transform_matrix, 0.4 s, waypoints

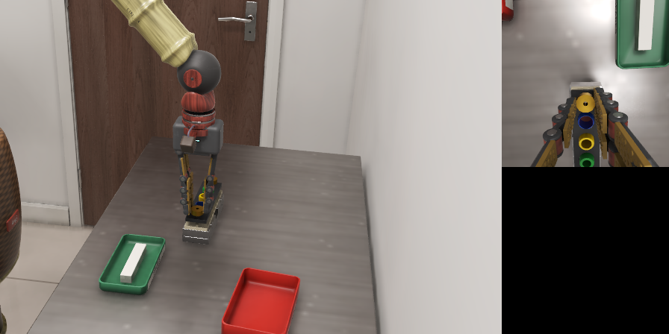R 645 -88 92, 1 0 -100, -100 3 -1, 24. Camera 821 -1221 747, -6 89 -45, 99 9 5
matrix: -0.035 -0.999 0.006 0.645 -0.999 0.035 -0.003 -0.088 0.002 -0.007 -1.000 0.092; gripper: 0.024

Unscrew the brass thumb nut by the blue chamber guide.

matrix: 0.811 -0.586 0.014 0.646 -0.586 -0.811 -0.004 -0.087 0.014 -0.005 -1.000 0.091; gripper: 0.021
